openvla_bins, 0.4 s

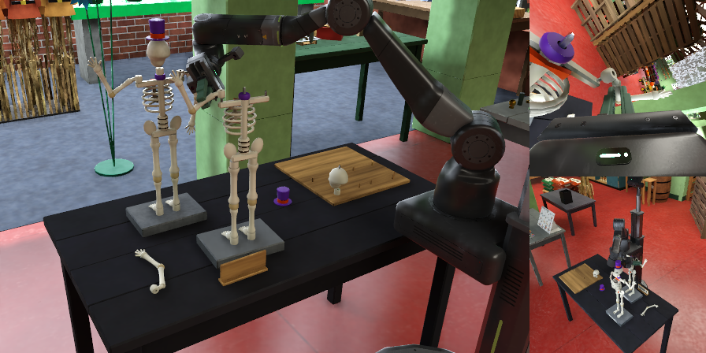R -139 -173 1214, 2 66 -75, -41 -68 -61, 9. Base. Camera 814, 3 -90 -44

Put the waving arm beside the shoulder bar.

128 133 130 131 131 121 0 128 128 128
